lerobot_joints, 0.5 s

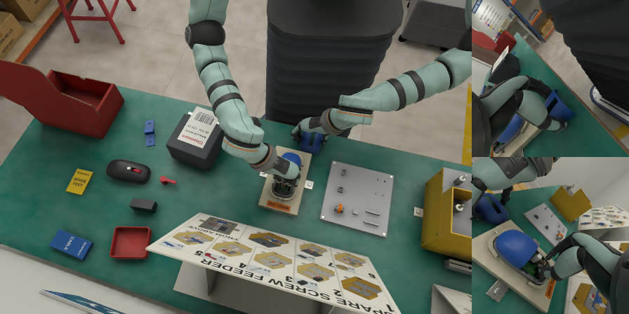R joints 22 16 -24 77 76 -80 -34, 430 -92 57, 0 0 -100, 24 97 0, 8, tips 13 25 104, 13 55 105, 5 36 62. L joints 31 19 -68 85 74 -65 -26, 283 -22 16, 3 11 -99, 22 97 11, 53, tips 13 -7 105, 18 -72 105, 4 -71 105. Torso joints 402. Base. Camera 760 -132 821, -45 -10 -89, -10 99 -7
{"right_j1.pos": 21.8, "right_j2.pos": 15.6, "right_j3.pos": -24.0, "right_j4.pos": 77.3, "right_j5.pos": 76.2, "right_j6.pos": -80.4, "right_j7.pos": -34.4, "right_grip.pos": 10, "right_thumb_x.pos": 13.0, "right_thumb_y.pos": 25.2, "right_thumb_z.pos": 104.3, "right_index_x.pos": 13.0, "right_index_y.pos": 54.5, "right_index_z.pos": 104.9, "right_middle_x.pos": 5.3, "right_middle_y.pos": 36.5, "right_middle_z.pos": 62.5, "left_j1.pos": 31.4, "left_j2.pos": 19.2, "left_j3.pos": -67.8, "left_j4.pos": 85.1, "left_j5.pos": 74.4, "left_j6.pos": -65.1, "left_j7.pos": -26.4, "left_grip.pos": 65, "left_thumb_x.pos": 12.8, "left_thumb_y.pos": -6.6, "left_thumb_z.pos": 104.6, "left_index_x.pos": 17.9, "left_index_y.pos": -72.3, "left_index_z.pos": 105.3, "left_middle_x.pos": 3.6, "left_middle_y.pos": -71.5, "left_middle_z.pos": 105.3, "t1.pos": 401.7, "forward.pos": 0.0, "left.pos": 0.0, "turn_left.pos": 0.0}

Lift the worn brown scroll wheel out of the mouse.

{"right_j1.pos": 21.8, "right_j2.pos": 15.6, "right_j3.pos": -24.0, "right_j4.pos": 77.3, "right_j5.pos": 76.1, "right_j6.pos": -80.3, "right_j7.pos": -34.5, "right_grip.pos": 0, "right_thumb_x.pos": 12.1, "right_thumb_y.pos": 32.5, "right_thumb_z.pos": 104.3, "right_index_x.pos": 13.0, "right_index_y.pos": 48.7, "right_index_z.pos": 105.0, "right_middle_x.pos": 5.3, "right_middle_y.pos": 36.6, "right_middle_z.pos": 62.7, "left_j1.pos": 33.1, "left_j2.pos": 21.3, "left_j3.pos": -67.5, "left_j4.pos": 91.0, "left_j5.pos": 75.6, "left_j6.pos": -68.7, "left_j7.pos": -20.9, "left_grip.pos": 89, "left_thumb_x.pos": 12.7, "left_thumb_y.pos": 2.6, "left_thumb_z.pos": 104.6, "left_index_x.pos": 18.0, "left_index_y.pos": -81.1, "left_index_z.pos": 105.3, "left_middle_x.pos": 3.6, "left_middle_y.pos": -81.3, "left_middle_z.pos": 105.3, "t1.pos": 401.8, "forward.pos": 0.0, "left.pos": 0.0, "turn_left.pos": 0.0}
